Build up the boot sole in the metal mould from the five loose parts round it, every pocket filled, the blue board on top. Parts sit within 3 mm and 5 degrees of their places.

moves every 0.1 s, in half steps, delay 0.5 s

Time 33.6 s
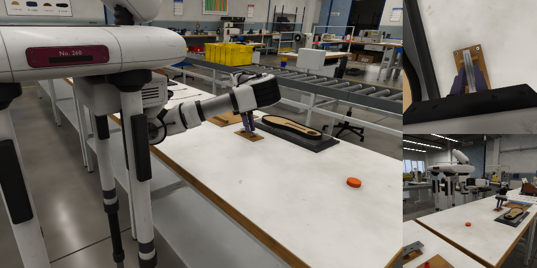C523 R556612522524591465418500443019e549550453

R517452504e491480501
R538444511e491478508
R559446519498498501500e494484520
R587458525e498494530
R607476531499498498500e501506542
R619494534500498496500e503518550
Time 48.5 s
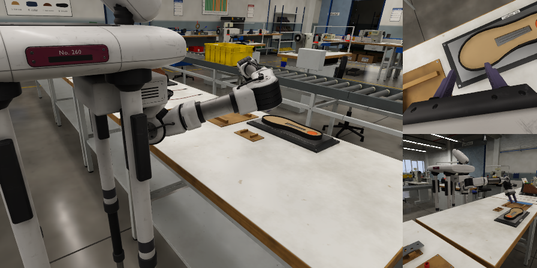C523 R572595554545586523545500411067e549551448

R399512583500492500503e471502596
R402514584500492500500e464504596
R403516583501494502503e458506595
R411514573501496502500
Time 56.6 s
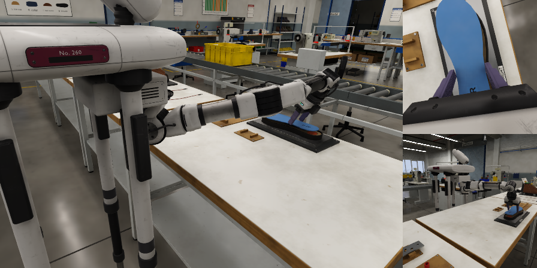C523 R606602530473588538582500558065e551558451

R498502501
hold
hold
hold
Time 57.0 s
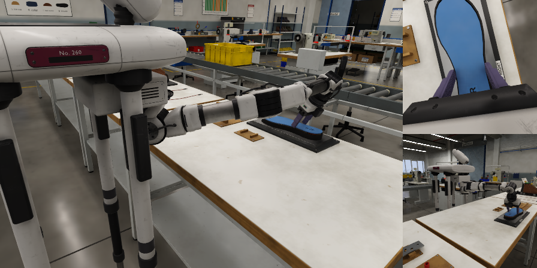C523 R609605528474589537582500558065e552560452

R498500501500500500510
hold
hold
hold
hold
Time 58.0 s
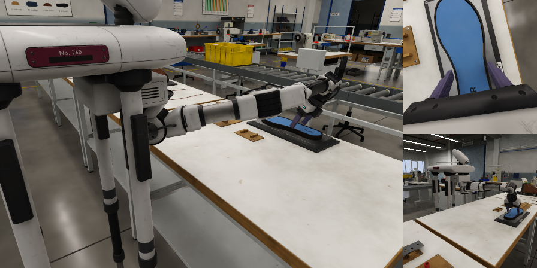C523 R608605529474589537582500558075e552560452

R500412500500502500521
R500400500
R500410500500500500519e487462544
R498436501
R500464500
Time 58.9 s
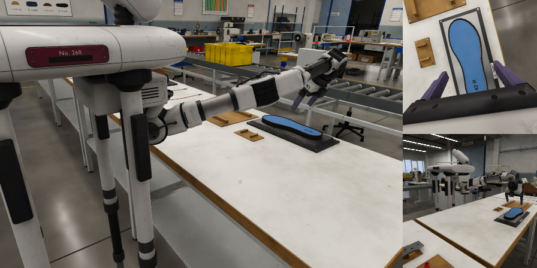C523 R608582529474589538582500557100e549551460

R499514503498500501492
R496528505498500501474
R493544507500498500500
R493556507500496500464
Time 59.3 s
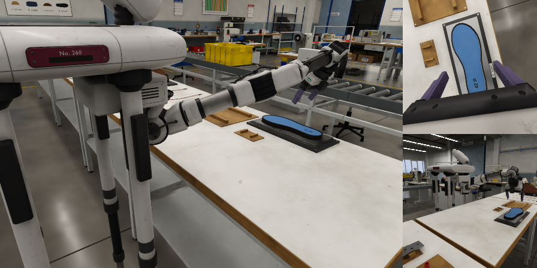C523 R608578529474589538582500557100e548549462

R492562510
R490564511500498500475e507518477
R488564510e507516477
R489560509500498500488e506520484
R494548509e506520491
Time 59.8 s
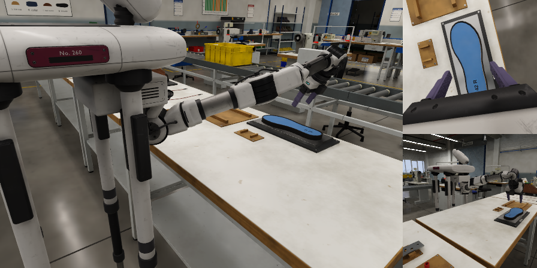C523 R607583530473589537582500558078e549551460

R496536505500498500500e504514495
R497522502
R498514501
R500510500
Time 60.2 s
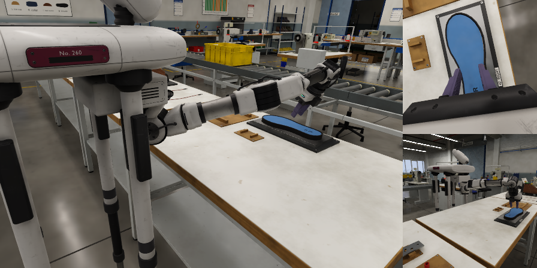C523 R605596532473589536581501559038e551556455

R500508500
R502504499
hold
hold
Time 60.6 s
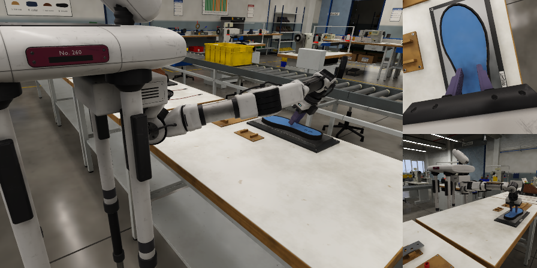C523 R604604533472589536580501560031e551559454

R503502501
hold
hold
R502498499
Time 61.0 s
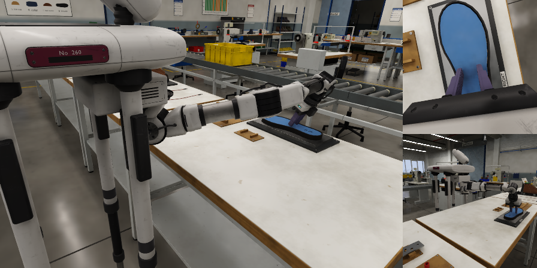C523 R604606533472589536580501560030e552559453

R502490499500500500518
R500468500
R500442500500500500540
R500412500500500500540
R500394500500500500540e485454536
R498402501500500500540
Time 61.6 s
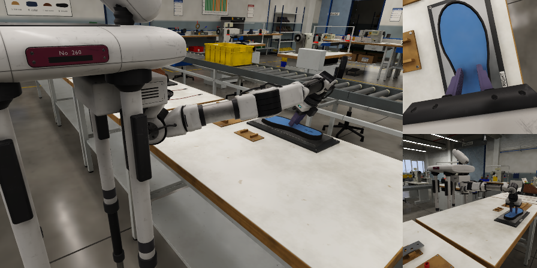C523 R604606533472589536580501560031e552560454

R498428501500500500540
R501464502500500500540
R501488502500500500530
hold
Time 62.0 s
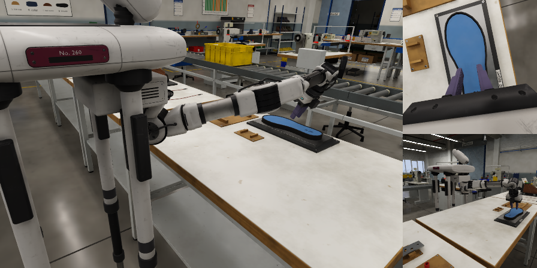C523 R605594533472589536580501560031e551555456

hold
hold
hold
hold
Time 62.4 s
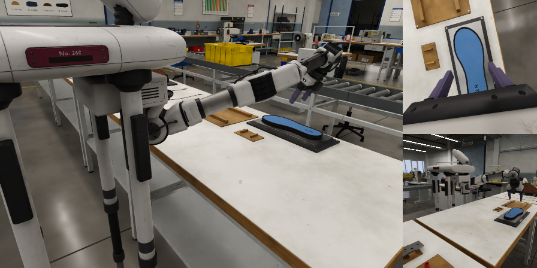C523 R604579533472589536580500560085e548549463

hold
hold
hold
hold
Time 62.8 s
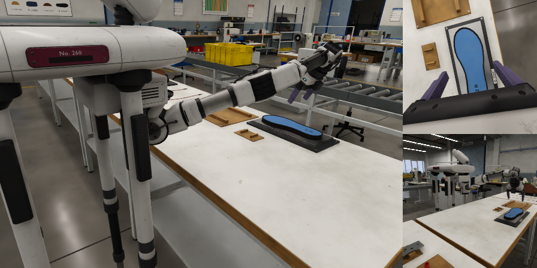C523 R604579533472589536580500560100e548549463

hold
hold
hold
hold
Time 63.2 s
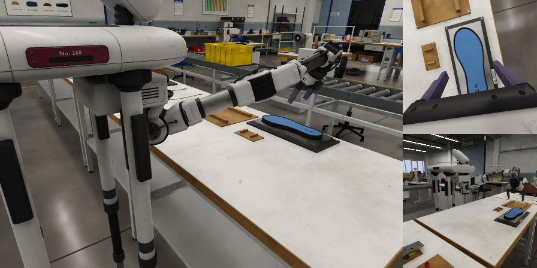C523 R604579533472589536580500560100e548549463

done
